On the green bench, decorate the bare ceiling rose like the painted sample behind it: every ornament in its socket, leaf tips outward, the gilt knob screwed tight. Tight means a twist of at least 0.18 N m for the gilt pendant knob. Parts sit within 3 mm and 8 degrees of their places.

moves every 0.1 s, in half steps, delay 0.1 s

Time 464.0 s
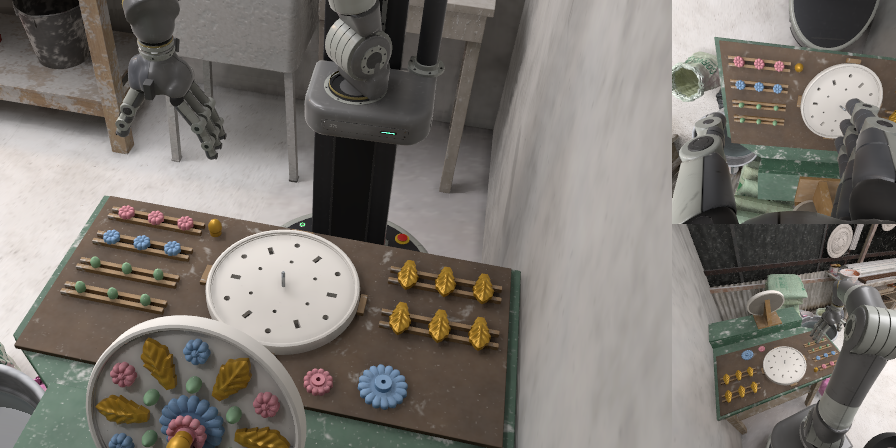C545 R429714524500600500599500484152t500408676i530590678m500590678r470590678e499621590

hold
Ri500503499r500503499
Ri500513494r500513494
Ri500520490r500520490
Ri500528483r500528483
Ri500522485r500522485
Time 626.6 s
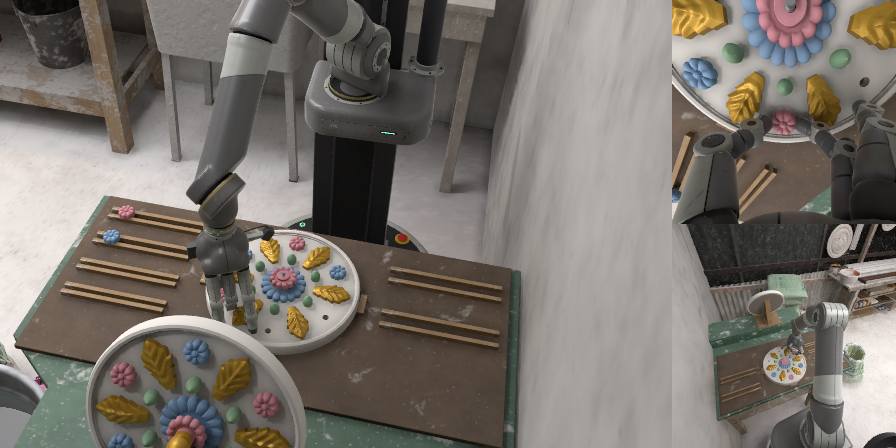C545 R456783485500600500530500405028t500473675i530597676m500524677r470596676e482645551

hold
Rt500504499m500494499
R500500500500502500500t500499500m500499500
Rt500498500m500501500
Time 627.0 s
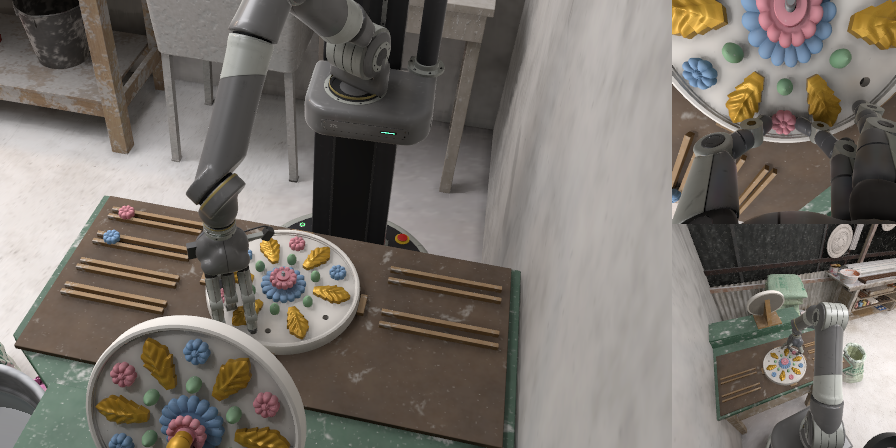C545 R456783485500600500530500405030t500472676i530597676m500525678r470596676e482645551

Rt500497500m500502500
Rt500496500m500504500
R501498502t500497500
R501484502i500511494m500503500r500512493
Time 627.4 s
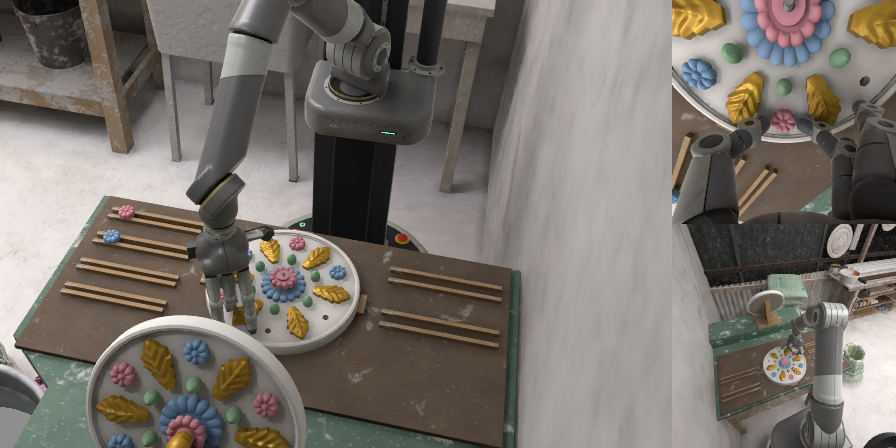C545 R456783485500600500530500404037t500468676i530597676m500529678r470596676e482645551

R498470501i500515491r500516491
R493458504i500515490r500517490
R482456510t500499500i500514490m500501500r500515489
R457472526500502500500i500513490r500512491
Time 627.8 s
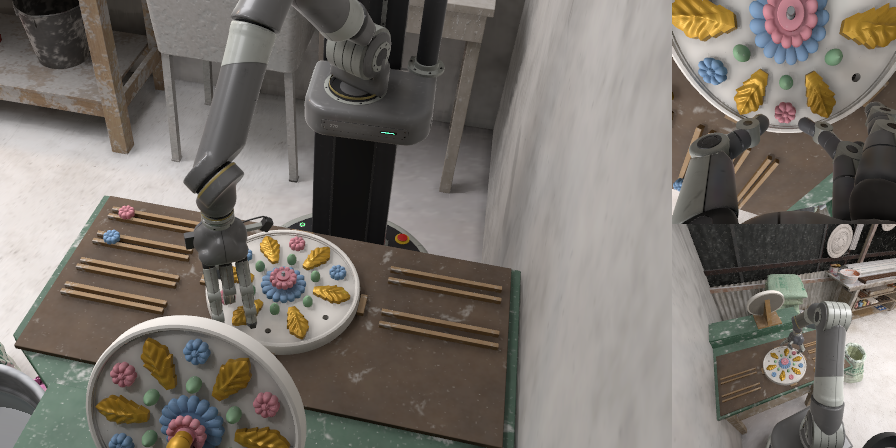C545 R454775487500600500530500404039t500467676i530614666m500530678r470614666e483641556

R430490543500504500500i500510492r500510492
R406500558502506499500i500506495
R394502564502506499500
R389502567500506500500r500501499
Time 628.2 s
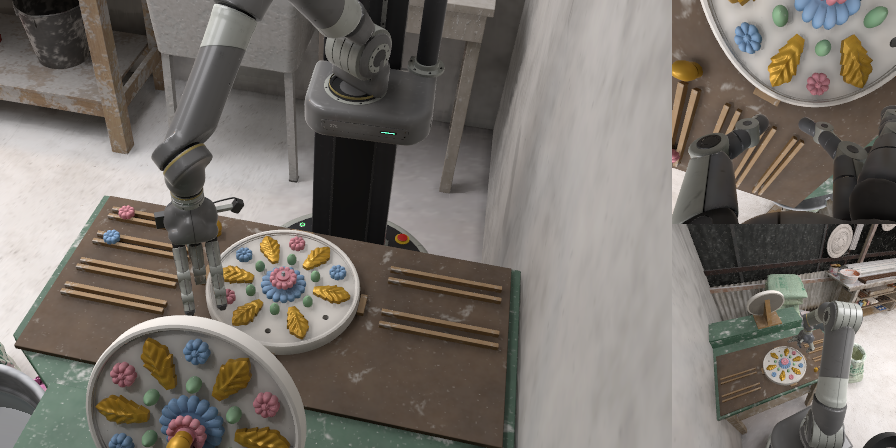C545 R435774498500600500526500403040t500467676i530624657m500531678r470624658e476641562

R389500567500506500500r500501499
R389498567500506500500
R389500567500506500500
R389502567501506502500
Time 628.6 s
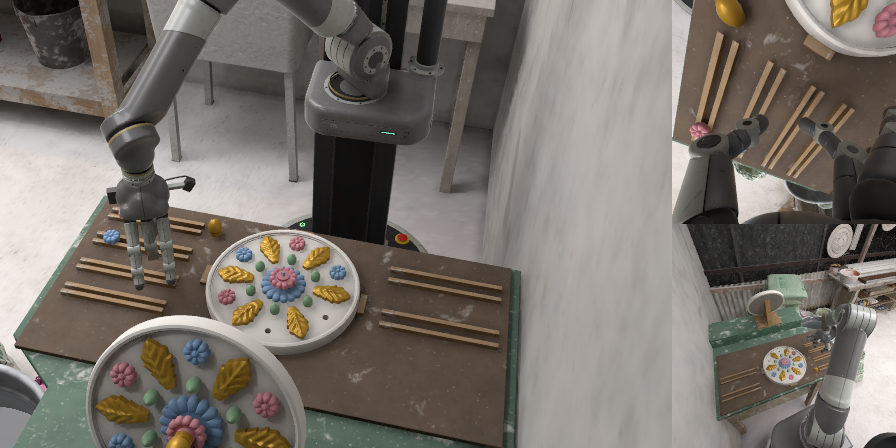C545 R410774514501600500522500402040t500467676i530624657m500531678r470624657e466645569

R396502563501506502500
R417502552e458524527
R439506538500504500500e467520523
R466514521
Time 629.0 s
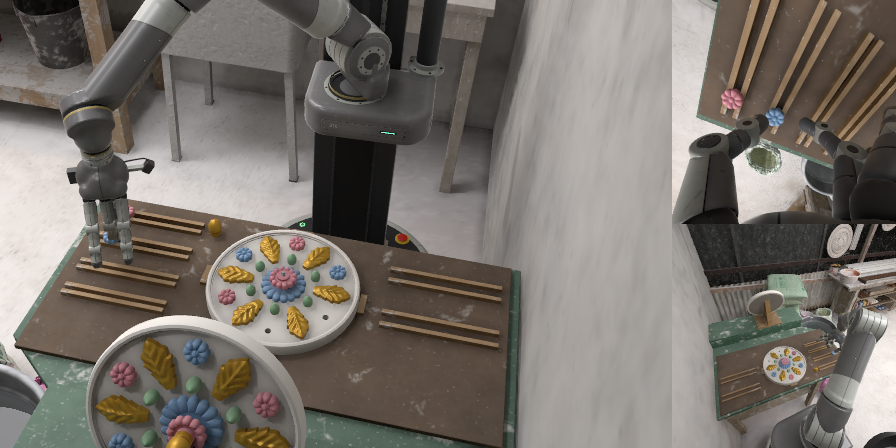C545 R390774526501600500518500402040t500467676i530624657m500531678r470624657e456650574

R488520507
R498512501499500503500
hold
hold
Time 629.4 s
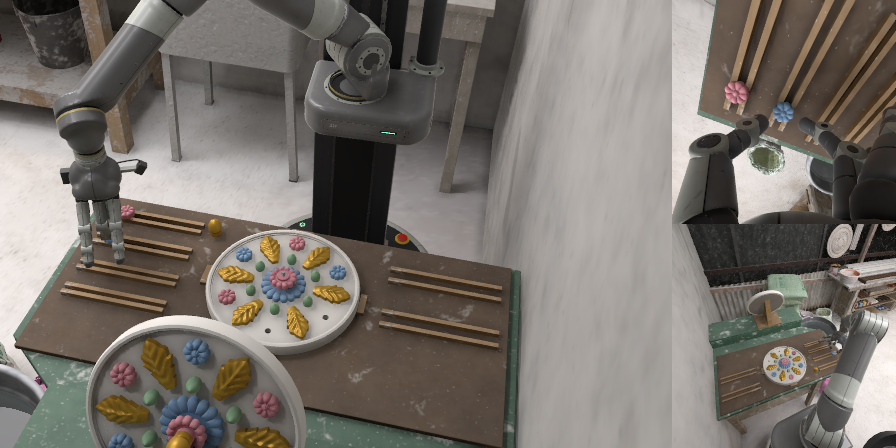C545 R389777527500600500518500402040t500467676i530624657m500531678r470624657e455652574

hold
R500512500
R500524500500498500500
R502530499
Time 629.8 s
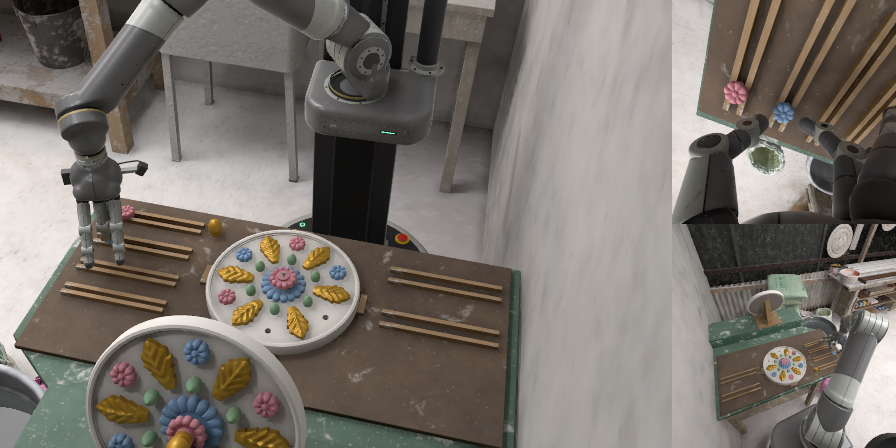C545 R389780527500600500518500402040t500467676i530624657m500531678r470624657e454653574

R500530500
R500526500
R500518500
R500508500
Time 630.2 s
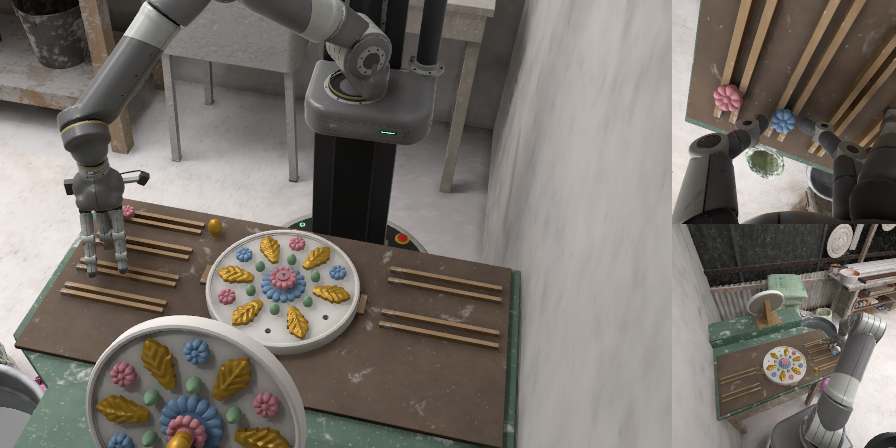C545 R389786527500600500519500402040t500467676i530624657m500531678r470624657e452656573

hold
hold
R500500500t500504500m500496500
Rt500505500m500495500
Rm500495500
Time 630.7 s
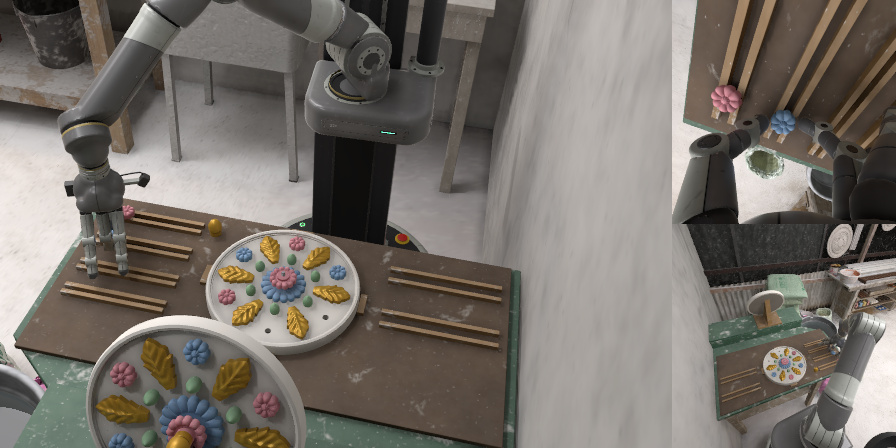C545 R389786527500600500519500402034t500470676i530624657m500527678r470624657e452656573

Rt500505500m500495500
Rt500505500m500495500
Rt500501500m500497499
Rt500504499i500497503m500493498r500497503
Rt500506498i500493506m500489496r500493506
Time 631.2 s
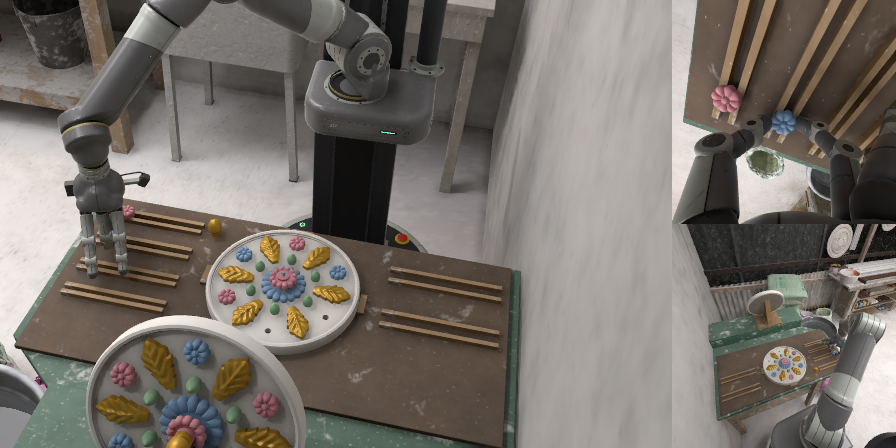C545 R389786527500600500519500402030t500472676i530624658m500525678r470624657e452656573

Rt500507497i500493506m500488496r500493506
Rt500509497i500492506m500487496r500492506
R500498500i500492506r500492506
R500484500t500508498i500492506r500492506
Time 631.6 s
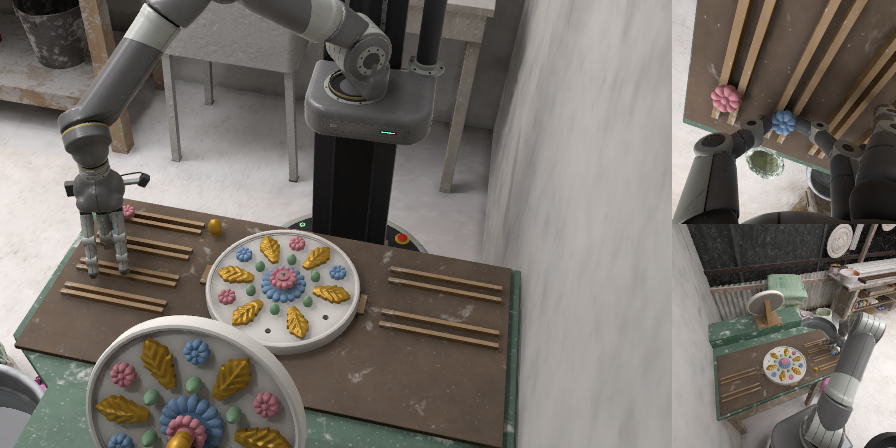C545 R389786527500600500519500402028t500473676i530615665m500524678r470615665e452656573

R502468499i500492505r500492505
R507450496500498500500i500492505r500492505
R517442489500494500500i500493504r500493504
R541458471500484500500i500492504r500493504
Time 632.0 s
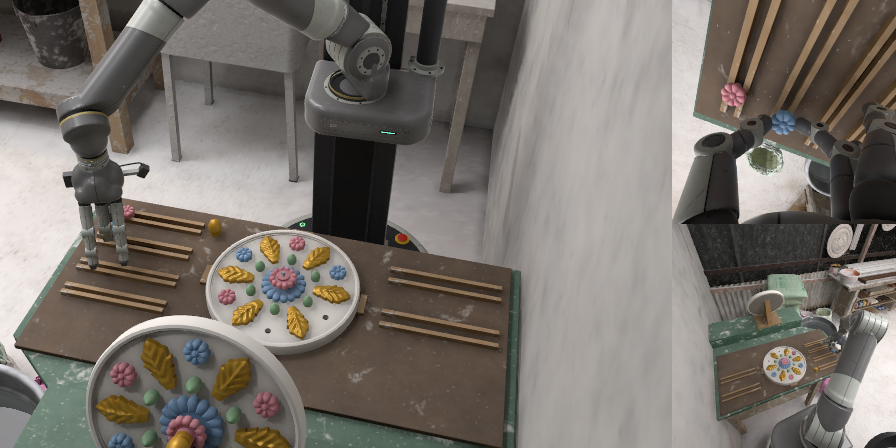C545 R391776525500600499521500402028t500472676i530605671m500524678r470605671e456650574

R570484453502474499500
R591498437502466499500i500494503r500495503
R603500430500462500500i500494503r500496502
R609500427500460500500
